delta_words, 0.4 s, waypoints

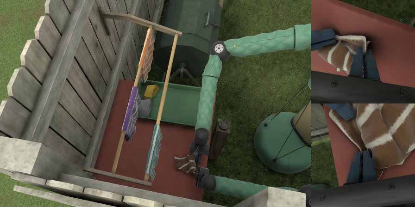R 115 1802 420, -10 87 -48, -98 0 20, 3. L 106 1788 334, -24 88 41, -24 35 -90, 4. Base. Camera 1820, -7 91 41, 100 8 0

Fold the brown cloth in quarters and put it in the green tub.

R left 1 down 3 away 1 tipaway 0 open 2 L left 1 up 1 near 1 tipaway 0 open 18 B500500500
